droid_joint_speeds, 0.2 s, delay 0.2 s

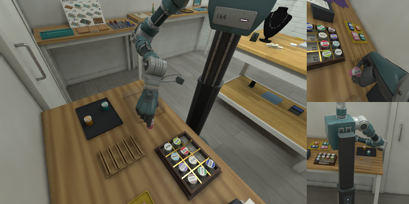R joints 6 43 -40 120 16 -62 35, 418 -111 113, -1 0 -100, 95 32 -1, 16, tips 15 24 124, 15 67 125, 7 44 64, -10 41 57, -21 41 51. Torso joints 901. Base. Camera 735 96 586, -61 -38 -69, -56 83 4

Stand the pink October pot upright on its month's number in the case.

[0.15, -0.75, -0.36, -0.22, -0.51, -0.39, 0.06, 0.99, 0.000, 0.000, 0.000, 0.000, 0.000, 0.000, 0.000, 0.000, 0.000, -0.004, 0.012, -0.005, -0.003, 0.008, -0.003, 0.000, 0.000, 0.000, 0.00]
